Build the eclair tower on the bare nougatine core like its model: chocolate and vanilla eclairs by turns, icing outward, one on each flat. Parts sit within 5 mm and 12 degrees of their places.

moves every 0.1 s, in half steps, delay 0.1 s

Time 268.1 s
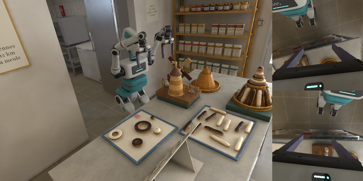C528 R508640622500600500578500563128e445603648 L571642679500600500578500563128e560604747

hold
R500496500 L500496500
R500488500e500488500 L500488500e500488500
R500478500e500474500 L500478500e500474500
R500466500e497464499 L500466500e501464502
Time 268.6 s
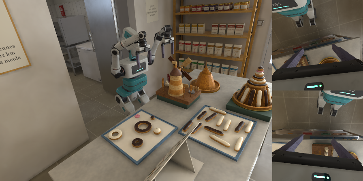C528 R508637622500600500578500563128e445601648 L571639679500600500578500563128e560601747

R500456500e502460499 L500456500e499460498
R500448500e507460501 L500448500e499458494
R500452500e504460500 L500452500e498460496
R500460500e500460500 L500458500e500460500
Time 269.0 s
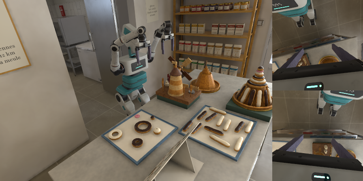C528 R508626622500600500578500563128e446592648 L571628679500600500578500563128e560592747

R500460500e500460500 L500462500e500460500
R500458500e500460500 L500460500e500460500
R500462500e500458500 L500462500e500460500
R500462500e500460500 L500460500e500460500
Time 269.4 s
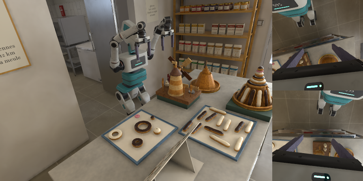C528 R508618622500600500578500563128e446583648 L571620679500600500578500563128e560583747

R500462500e498460501 L500462500e501460502
R500460500e500460500 L500462500e501460502
R500460500e500460500 L500460500e500460500
R500462500e500460500 L500460500e500460500
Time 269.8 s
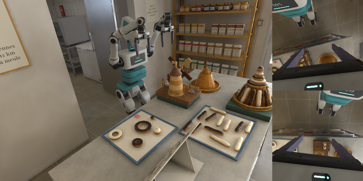C528 R508609622500600500578500563128e446574648 L571611679500600500578500563128e560575747

R500460500e500460500 L500460500e500460500
R500460500e500460500 L500460500e500460500
R500460500e500460500 L500460500e500460500
R500460500e500460500 L500462500e500460500
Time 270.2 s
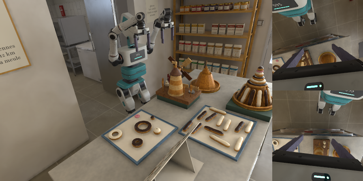C528 R508600622500600500578500563128e446566648 L571602679500600500578500563128e560566747

R500464500e497460499 L500466500e501460502
R500476500e493460499 L500474500e504462507
R500486500e493474499 L500486500e503476505
R500496500
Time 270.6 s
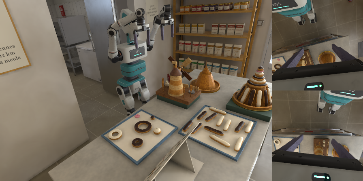C528 R508594623500600500578500563128e445558648 L571597679500600500578500563128e560558748

hold
hold
R500498500
L500498500
B500500498
